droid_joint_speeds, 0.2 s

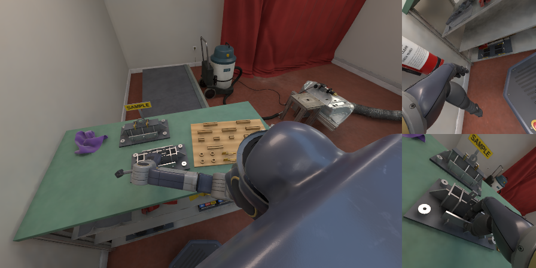R joints 20 24 -59 80 -23 -81 76, 531 -152 925, 9 -9 -99, 80 -59 12, 0, tips 15 39 124, 24 52 125, 9 53 125, -10 43 56, -22 42 51. L joints -26 -31 8 36 17 31 4, 92 271 616, 0 0 -100, -100 0 0, 96, tips 15 12 123, 21 -106 124, 4 -106 125, -13 -107 122, -28 -104 102. Torso joints 745. Base. Head -45 48. Camera 88 -55 1605, 48 -47 -74, -70 -71 0

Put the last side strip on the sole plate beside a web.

[0.02, -0.14, -0.12, -0.07, -0.40, 0.15, 0.25, 1.00, 0.000, 0.000, 0.000, 0.000, 0.000, 0.000, 0.000, 0.000, 0.000, 0.000, 0.000, 0.000, 0.000, 0.000, 0.000, 0.00, 0.00, 0.00, 0.00, 0.00, 0.00, 0.00, 0.00, 0.000, 0.000, 0.000, 0.000, 0.000, 0.000, 0.000, 0.000, 0.000, 0.000, 0.000, 0.000, 0.000, 0.000, 0.000, 0.000, 0.000, 0.000, 0.00, 0.00, 0.00]
